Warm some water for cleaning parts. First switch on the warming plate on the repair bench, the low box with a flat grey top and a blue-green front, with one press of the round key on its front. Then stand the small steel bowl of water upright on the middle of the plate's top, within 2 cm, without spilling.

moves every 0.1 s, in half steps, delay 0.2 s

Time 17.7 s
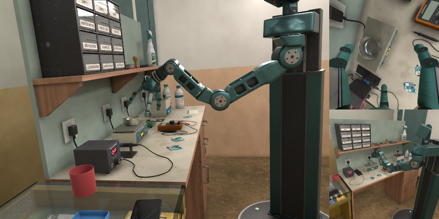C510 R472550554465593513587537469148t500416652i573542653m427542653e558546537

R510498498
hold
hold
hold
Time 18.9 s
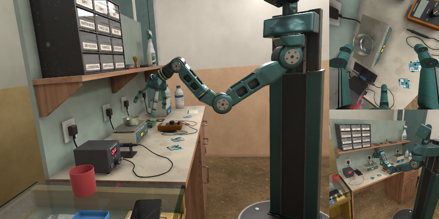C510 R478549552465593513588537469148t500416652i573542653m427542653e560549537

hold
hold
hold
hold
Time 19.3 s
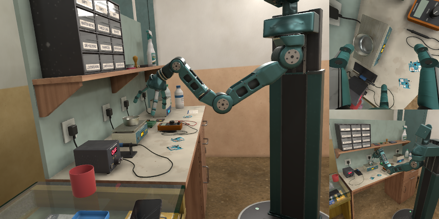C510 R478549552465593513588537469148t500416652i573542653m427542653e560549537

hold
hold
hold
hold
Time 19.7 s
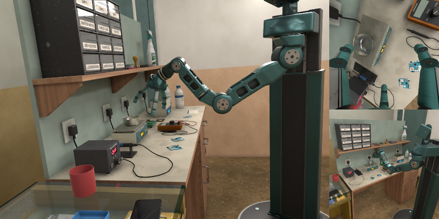C510 R478549552465593513588537469148t500416652i573542653m427542653e560549537

done
